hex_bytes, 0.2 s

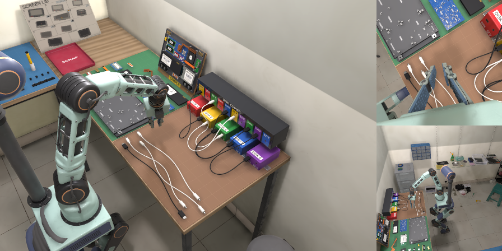R -156 981 1048, -11 94 32, 94 -1 35, 22. Base. Camera 1082, -1 69 72, 100 1 0

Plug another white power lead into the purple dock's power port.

8EC655911885809687D76800800800
